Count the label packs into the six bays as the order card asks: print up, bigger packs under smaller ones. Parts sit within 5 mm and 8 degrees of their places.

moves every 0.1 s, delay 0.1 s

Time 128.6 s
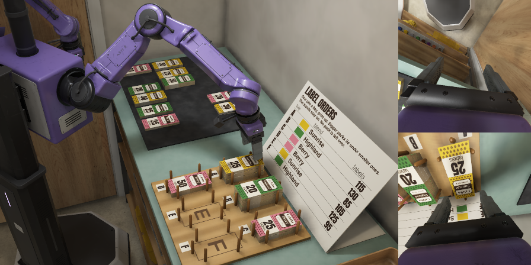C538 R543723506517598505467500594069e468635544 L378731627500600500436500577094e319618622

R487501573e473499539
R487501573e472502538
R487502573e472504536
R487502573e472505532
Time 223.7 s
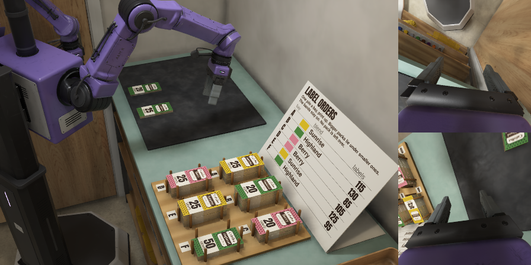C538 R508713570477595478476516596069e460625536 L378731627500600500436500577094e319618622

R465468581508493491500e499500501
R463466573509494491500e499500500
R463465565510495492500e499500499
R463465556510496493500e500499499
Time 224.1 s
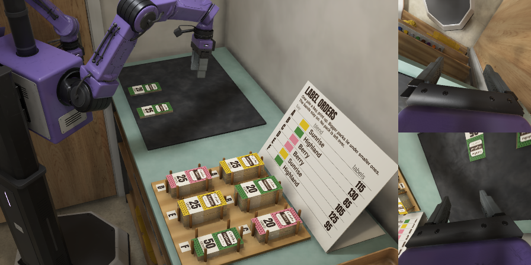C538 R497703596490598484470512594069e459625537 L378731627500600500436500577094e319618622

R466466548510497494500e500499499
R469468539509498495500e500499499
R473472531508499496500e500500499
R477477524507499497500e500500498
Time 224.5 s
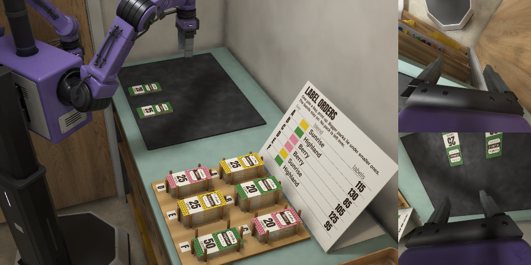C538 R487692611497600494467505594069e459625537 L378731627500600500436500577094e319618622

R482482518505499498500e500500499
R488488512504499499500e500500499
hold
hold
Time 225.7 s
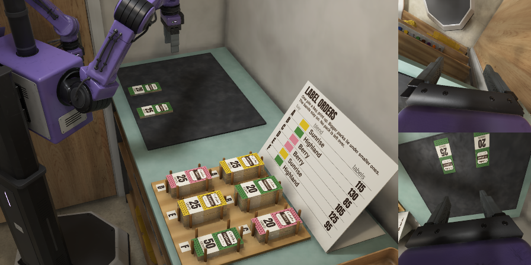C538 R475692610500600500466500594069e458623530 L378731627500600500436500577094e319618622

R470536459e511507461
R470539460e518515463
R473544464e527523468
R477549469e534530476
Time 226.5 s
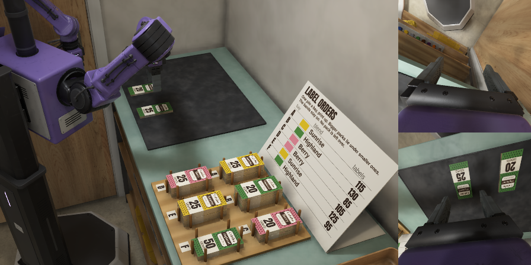C538 R460723589500600500467500594069e475638512 L378731627500600500436500577094e319618622

R497540496
R498529498
R499517499
R499510500
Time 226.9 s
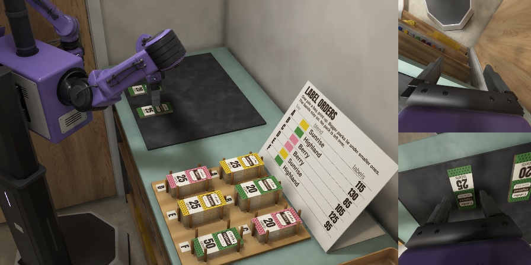C538 R459734588500600500467500594069e479643515 L378731627500600500436500577094e319618622

hold
R500502500
hold
hold
R501506499
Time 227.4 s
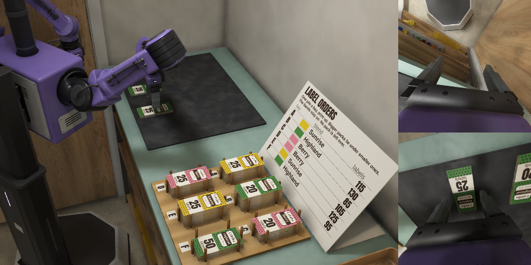C538 R459736588500600500467500594069e479643516 L378731627500600500436500577094e319618622

R502513498
R502519498
R501520499e506508507
R500518500
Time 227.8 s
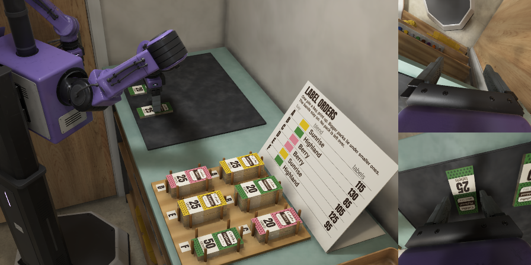C538 R459740588500600500467500594069e481645517 L378731627500600500436500577094e319618622

R500516500
R500512500
R500508500
R500504500
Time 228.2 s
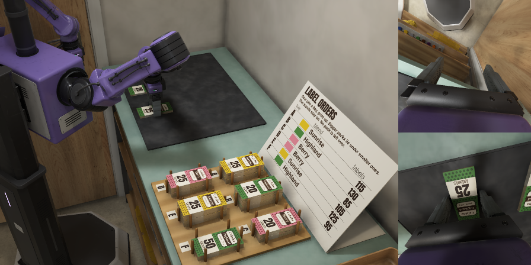C538 R459745588500600500467500594069e482646520 L378731627500600500436500577094e319618622

hold
hold
R500500500500500500460
R500500500500500500460
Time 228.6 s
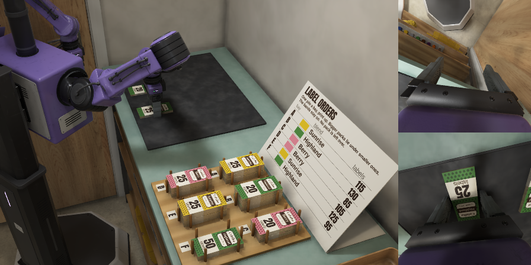C538 R459745588500600500467500594069e482646520 L378731627500600500436500577094e319618622

R500500500500500500460
R500500500500500500490
R500498500500500500490
R500490500500500500490
R501479499
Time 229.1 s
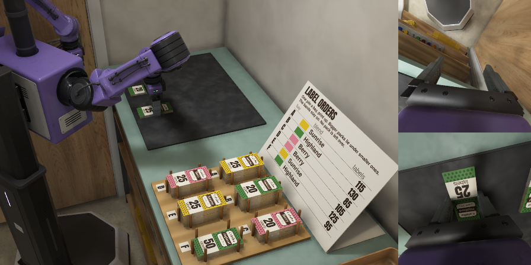C538 R459745588500600500467500594057e482646519 L378731627500600500436500577094e319618622

R505464494e494495474
R511453487e494500459
R523451474e500523440
R532457463e507554430
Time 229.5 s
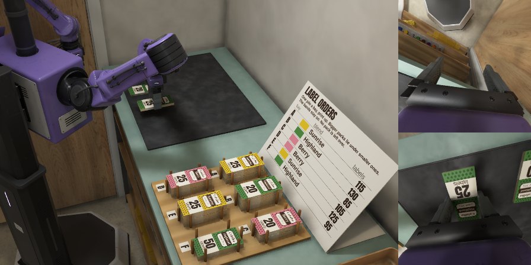C538 R461734586500600501467499594057e480645513 L378731627500600500436500577094e319618622

R536470456e513591431
R536482454
R536491453e501629462
R539497450e485616469
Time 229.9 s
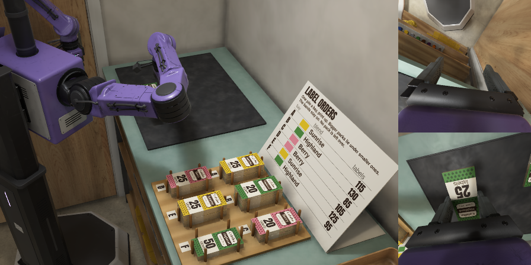C538 R472724572499600501467498594057e483669490 L378731627500600500436500577094e319618622

R542500443e471583470
R544502437e462553463
R543501433e459528461
R541501431e457513459
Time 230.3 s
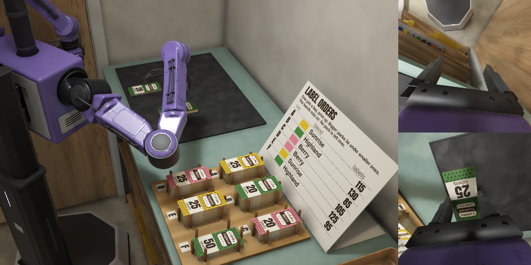C538 R486724552499600502466498594057e473705477 L378731627500600500436500577094e319618622

R538500430e458503463
R535501430e458499465
R532500429e459496469
R530500428e461494473
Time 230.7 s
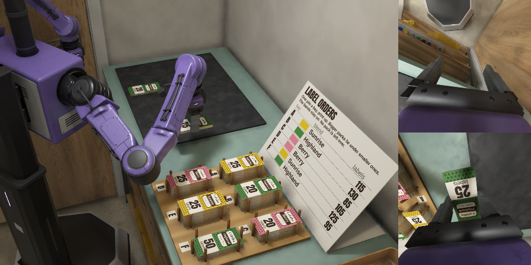C538 R498724531500600501467499594057e459706466 L378731627500600500436500577094e319618622

R528500427e462493476
R526500426e464492479
R523500426e467490482
R521500425e471488485
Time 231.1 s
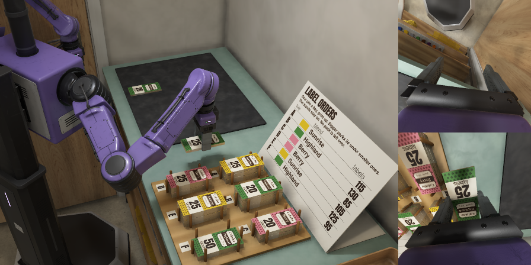C538 R506724508500600501467499594057e448704459 L378731627500600500436500577094e319618622

R518500424e473487487
R516500423e474486488
R514500423e478485490
R511500423499500500500e480483491
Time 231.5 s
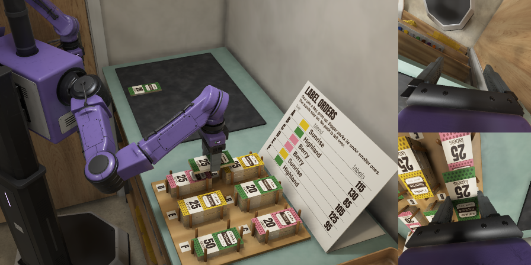C538 R512724484500600501467499594057e440700455 L378731627500600500436500577094e319618622

R509500423e486489494
R506500423e489492496
R504500422e494497498
R502501422
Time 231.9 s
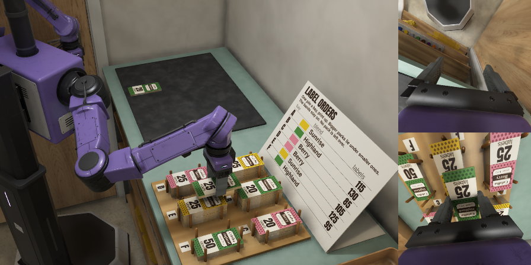C538 R514724460499600501467499594057e436697453 L378731627500600500436500577094e319618622

R500502424e501499500
R498504429e504501501
R497506439
R497508454
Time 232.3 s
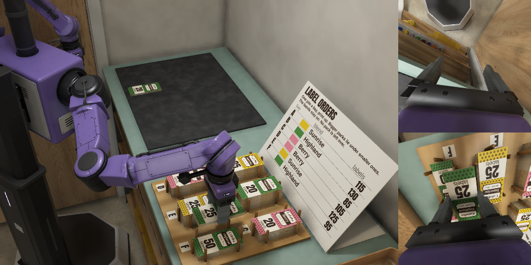C538 R514725437500600501467499594057e437697453 L378731627500600500436500577094e319618622

R498509470
R499507484
R499505493
hold
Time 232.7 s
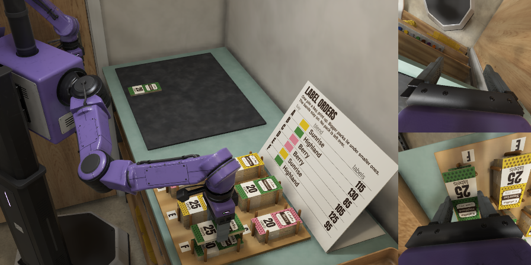C538 R514728430500600501467499594057e438699454 L378731627500600500436500577094e319618622

hold
R500500500
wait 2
R501503501
R501507502
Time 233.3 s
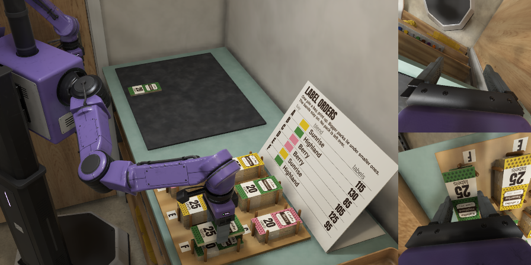C538 R514729429500600500467500594057e438699454 L378731627500600500436500577094e319618622

R501512502
R500515501
R500517500
R500518500e500515504
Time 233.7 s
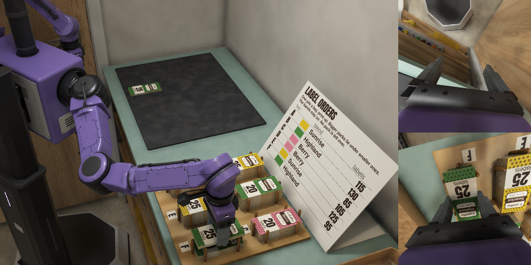C538 R514733430500600500467500594057e438702455 L378731627500600500436500577094e319618622

R500517500
R500514500
R499510500
R499506500500500500512
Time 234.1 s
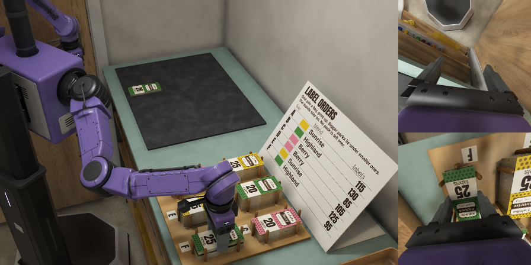C538 R514738430500600500467500594057e438706456 L378731627500600500436500577094e319618622

R499503500
hold
hold
R500499500
R500490501
